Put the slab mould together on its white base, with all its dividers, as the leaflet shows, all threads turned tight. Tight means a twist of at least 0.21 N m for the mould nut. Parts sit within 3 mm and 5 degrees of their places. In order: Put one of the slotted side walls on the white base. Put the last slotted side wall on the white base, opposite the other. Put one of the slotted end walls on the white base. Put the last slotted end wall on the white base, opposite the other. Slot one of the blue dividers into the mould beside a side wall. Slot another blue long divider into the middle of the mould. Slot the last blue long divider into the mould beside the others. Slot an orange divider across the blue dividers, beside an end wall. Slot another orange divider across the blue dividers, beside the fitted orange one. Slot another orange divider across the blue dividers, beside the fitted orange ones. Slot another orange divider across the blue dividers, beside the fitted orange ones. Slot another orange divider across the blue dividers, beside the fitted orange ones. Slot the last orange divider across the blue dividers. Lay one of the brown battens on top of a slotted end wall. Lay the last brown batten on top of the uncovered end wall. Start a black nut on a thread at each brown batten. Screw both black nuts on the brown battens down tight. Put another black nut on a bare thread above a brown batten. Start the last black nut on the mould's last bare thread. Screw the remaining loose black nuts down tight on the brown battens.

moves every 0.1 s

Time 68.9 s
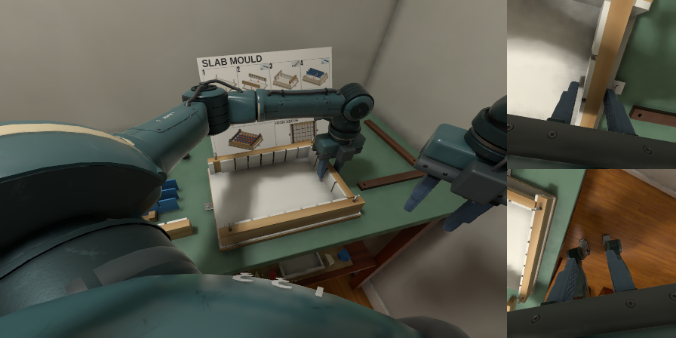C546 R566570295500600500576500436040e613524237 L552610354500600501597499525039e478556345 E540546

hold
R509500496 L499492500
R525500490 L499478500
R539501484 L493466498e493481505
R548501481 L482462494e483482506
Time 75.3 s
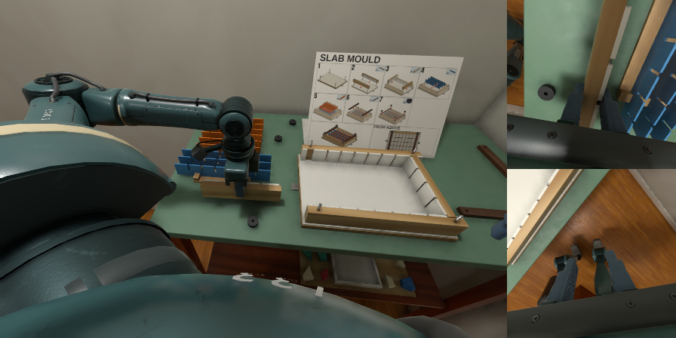C546 R593572284500600500576500436040e622528216 L492608339500600500508500600023e417548336 E540546

L503443500500502500500
L516456504500514500500
L530475507500528500500
L538490508500535501500
L540498508500536500500
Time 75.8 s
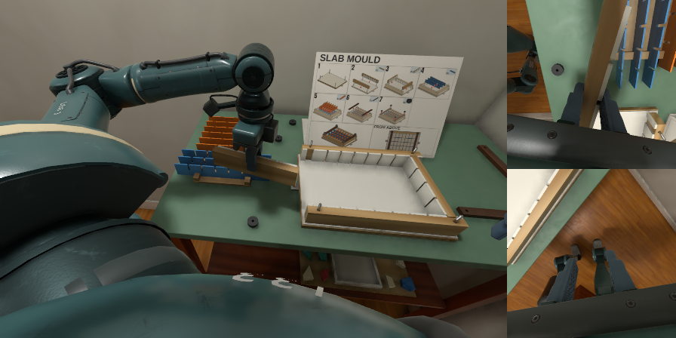C546 R592572284500600500576500436040e622528216 L503588341500600500541500591023e429547343 E540546

L540501508500537500500e541504514
L540500508500538499500e540501511
L541500509500537499500
L540500509500537499500
L540500508500538500500
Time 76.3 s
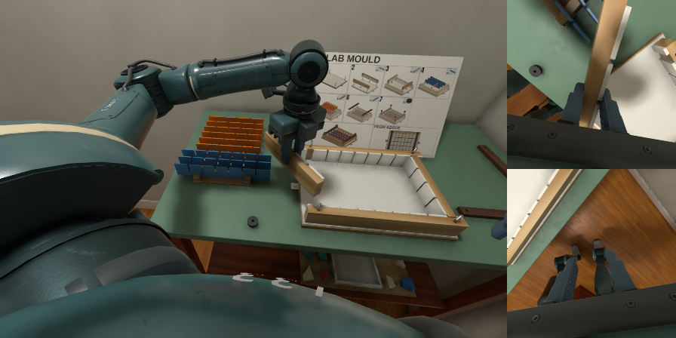C546 R593571284500600500576500436040e622528216 L525589346500600500590500543023e451549348 E540546

L539501508501537500500
L534506507501532499500
L528511506500526499500
L516519503500516499500
L506524501
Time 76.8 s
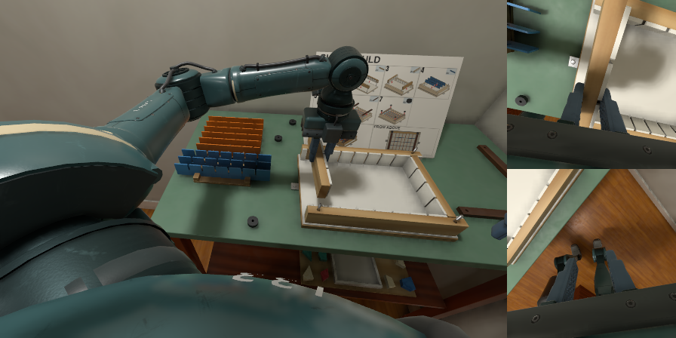C546 R592571284500600500576500436040e622528216 L541593349500600500600500491023e467551348 E540546

L500516500500501500500
L499505500
hold
hold
L500499500
hold
hold
L500499500
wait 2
L500501500
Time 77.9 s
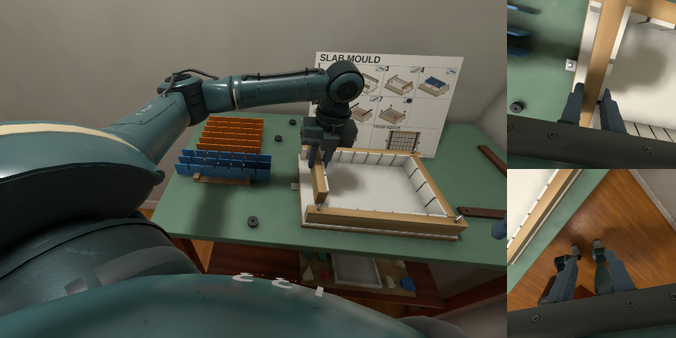C546 R593571284500600500576500436040e622528216 L541598349500600500600500491023e467552348 E540546

L501502500
L500504500
L500506500
L500507500
L500507500
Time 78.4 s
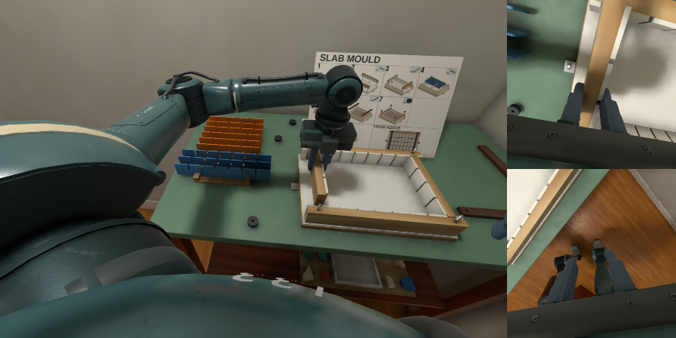C546 R593571284500600500576500436040e622528216 L541600349500600501600500491023e467554348 E540546

hold
L500501500
hold
hold
L499508500
L499517500
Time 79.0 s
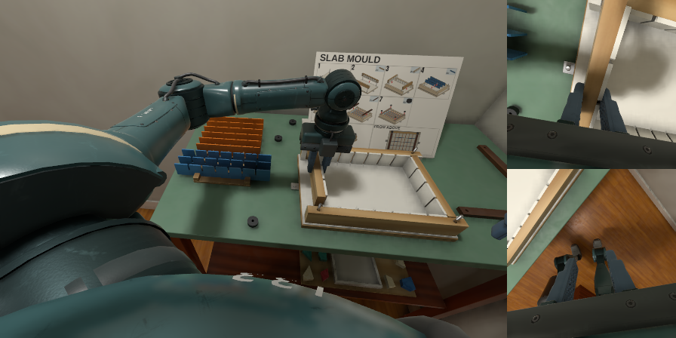C546 R593571284500600500576500436040e622528216 L541603349500600500600500491023e467555347 E540546

L499520500e498505499
L499517500
L499512500
L499508500
hold
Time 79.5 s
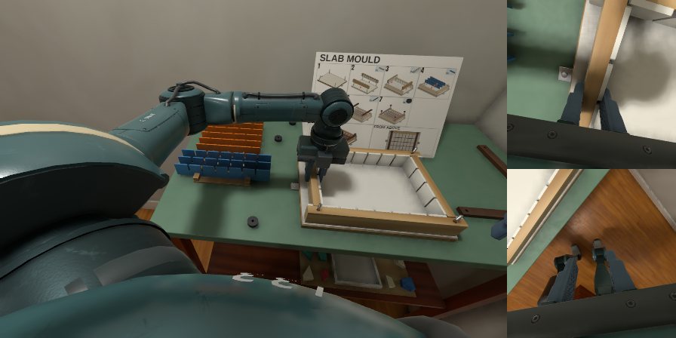C546 R592572284500600500576500436040e622528216 L541611349500600500600500491023e466557347 E540546

hold
L500501500500500500515
hold
hold
hold
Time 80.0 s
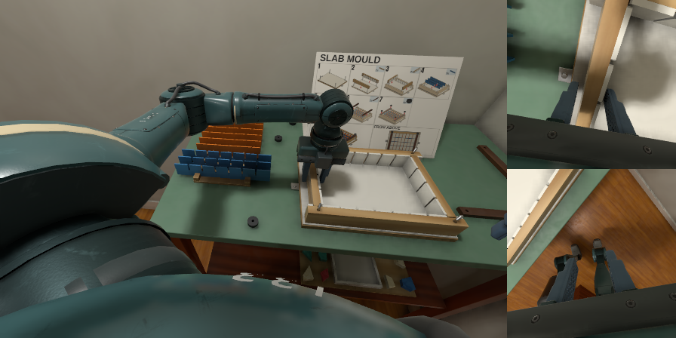C546 R593571284500600500576500436040e622528216 L541611349500600500600500491038e466558347 E540546

L500497500
L498481500500499500500
L494467501500496500480
L477471504500484500500
L458485506500470500500
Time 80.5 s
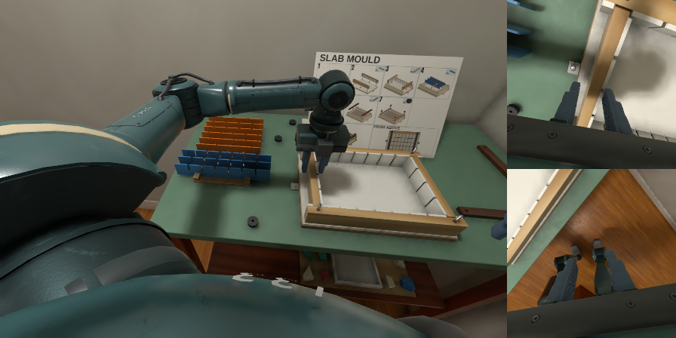C546 R592572284500600500576500436040e622528216 L537601350500600501600500501028e462554348 E540546

L448495508500464500500
L447499507500463501500
L448500507499462501500
L448500507499463500500e449491487
L447500508500463500500e451487484
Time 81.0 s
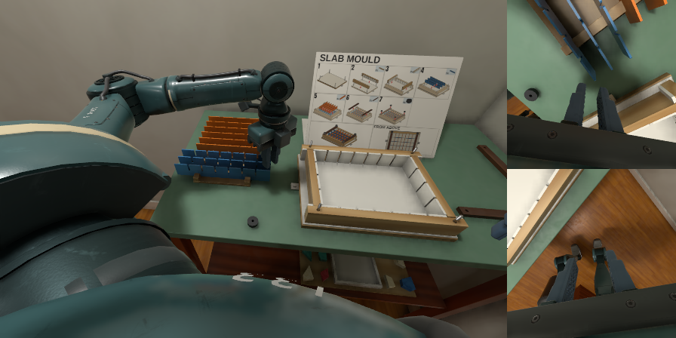C546 R593572284500600500576500436040e622528216 L508600354501600500576500565018e434551344 E540546

L448500507500463501500e453486481
L448500507500462500500
L450500507500464500500
L458503506500470500500
L469505505499478500500
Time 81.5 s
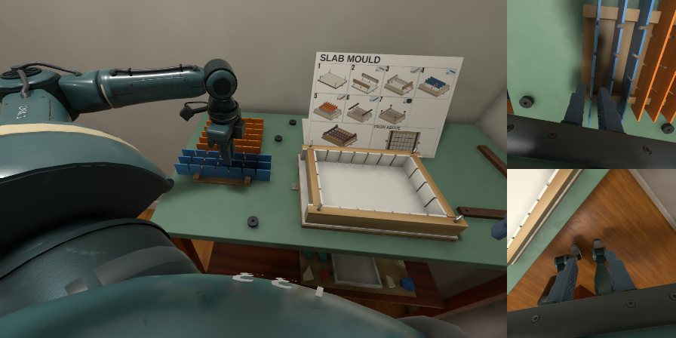C546 R593571284500600500576500436040e622528216 L482600357501600501520499598018e411544332 E540546

L483504503499488501500
L494502501500496501500
hold
hold
L501511500
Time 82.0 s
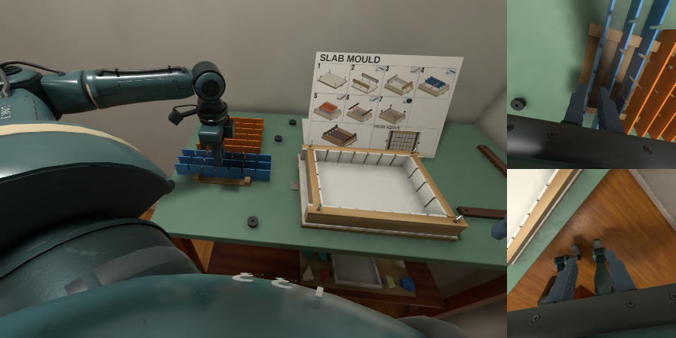C546 R593571284500600500576500436040e622528216 L477601358500600500509500600018e408542329 E540546

L500523501
L500527501
L500523500
L500513499
hold
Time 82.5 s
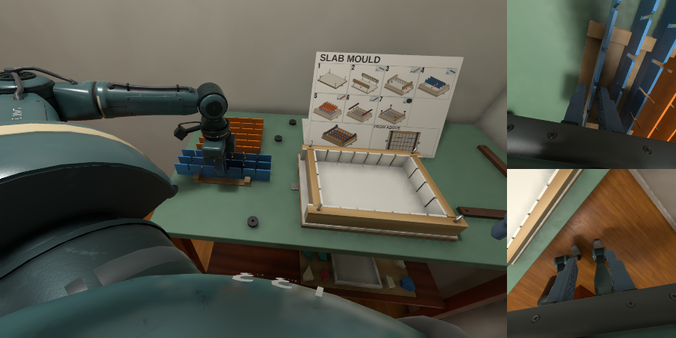C546 R593571284500600500576500436040e622528216 L477613358500600500509500600018e409544330 E540546

L500500500
L500500500500500500483
hold
hold
hold
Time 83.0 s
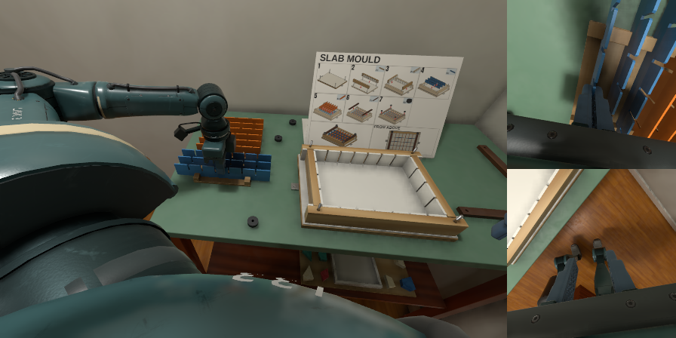C546 R593571284500600500576500436040e622528216 L477613358500600500509500600003e409544330 E540546

hold
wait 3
L500482500
L502463500
L512455498
L525459494
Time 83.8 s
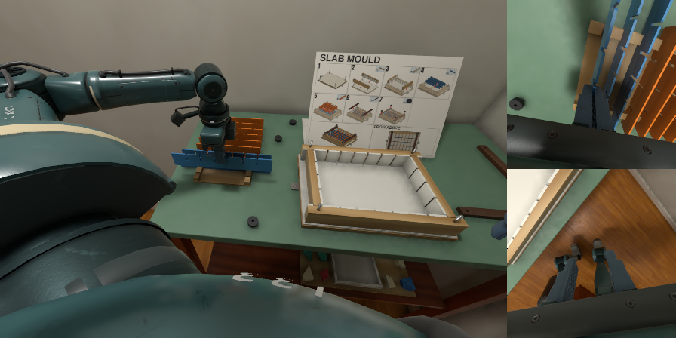C546 R593571284500600500576500436040e622528216 L480600358501600500509500600002e409543331 E540546

L541475490
L553491487e544512528
L558499486e550513527
L558501485e553512523
L559501484e556511519
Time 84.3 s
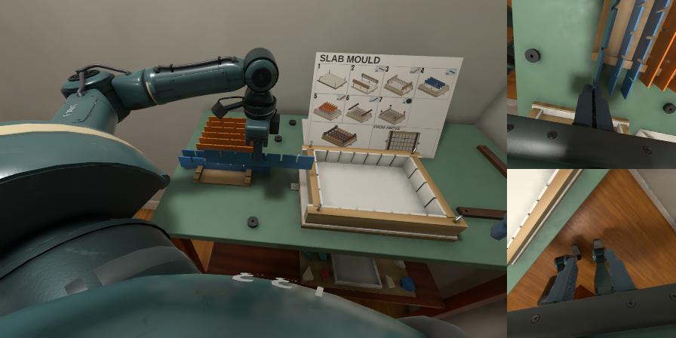C546 R593572284500600500576500436040e622528216 L506594351500600500510500600002e432549344 E540546

L559500485e557510514
L559500485e558508509
L558501485e558504505
L558500485
L558500485
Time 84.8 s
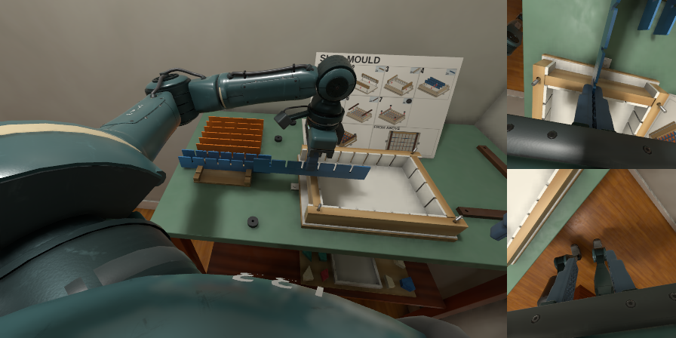C546 R592572284500600500576500436040e622528216 L538594343499600500509500600002e465553348 E540546

L559500485
L558500485
L557500485
L554502486
L542506490
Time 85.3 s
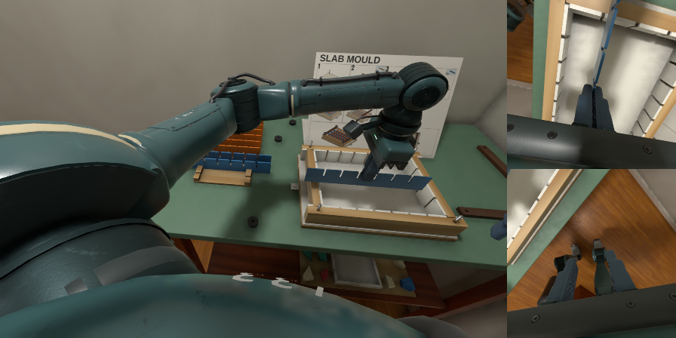C546 R593572284500600500576500436040e622528216 L569594335499600500509500600002e495552340 E540546

L527510494
L513508498
hold
hold
L499500500
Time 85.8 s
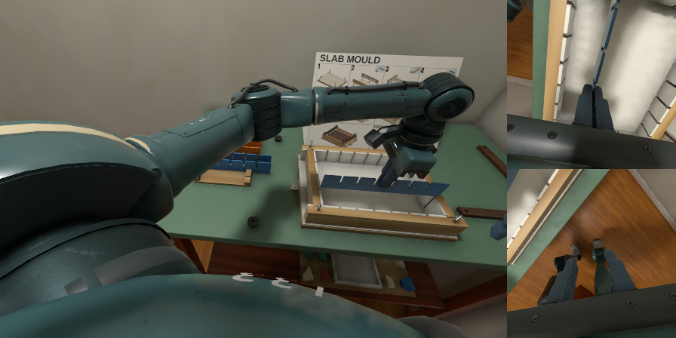C546 R593572284500600500576500436040e622528216 L576597333500600501510499600002e502552336 E540546

hold
L500502500
L500503500
L500505500
L500506500
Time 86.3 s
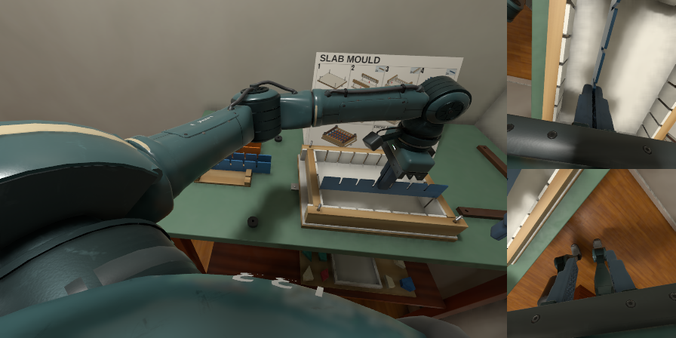C546 R593572284500600500576500436040e622528216 L576598333500600500510500600002e502553335 E540546

L500507501
L500507501
hold
hold
L500500500
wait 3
